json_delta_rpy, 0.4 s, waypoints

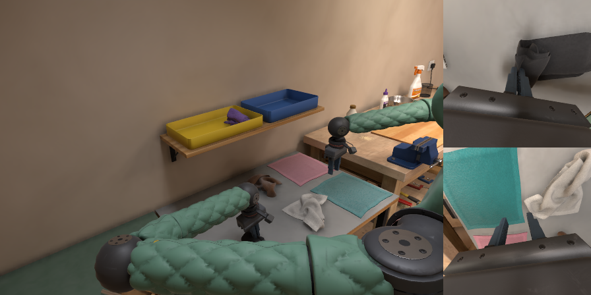R 620 -362 162, 0 0 -100, -9 100 0, 40. L 619 108 54, 1 -19 -98, 1 98 -19, 4. Camera -49 678 856, 75 -50 -43, -57 -82 -6

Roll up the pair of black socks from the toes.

{"right": {"position": {"x": -0.2, "y": 0.7, "z": 0.3}}, "left": {"position": {"x": -10.0, "y": 25.3, "z": 14.9}, "rotation": {"roll": -13.2, "pitch": 0.4, "yaw": 7.3}, "grip": 0.05}}
